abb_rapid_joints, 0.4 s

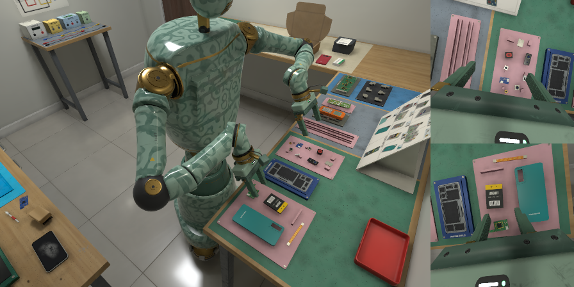R joints 65 48 -81 136 72 -109 -64, 405 -164 80, 45 3 -89, 7 -100 -1, 52. L joints 66 58 -77 137 72 -103 -73, 428 214 108, 50 -1 -87, -4 -100 -2, 110. Torso joints 324. Base. Camera 629 -642 752, -48 57 -67, 79 61 -4
T_ROB_R: MoveAbsJ [64.7,48.5,-81.5,136.2,71.7,-108.5,-64.5], vmax, fine, tool0;
T_ROB_R: g_MoveTo 52.3;
T_ROB_L: MoveAbsJ [66.5,57.6,-77.2,137.2,71.9,-103.3,-72.5], vmax, fine, tool0;
T_ROB_L: g_MoveTo 110.0;
Set_torso [324.4];
Set_base [0.0,0.0,0.0];

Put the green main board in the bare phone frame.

T_ROB_R: MoveAbsJ [58.8,45.0,-85.9,135.0,62.5,-109.3,-60.4], vmax, fine, tool0;
T_ROB_L: MoveAbsJ [66.5,57.6,-77.2,137.3,71.9,-103.3,-72.5], vmax, fine, tool0;
Set_base [0.2,0.1,0.0];
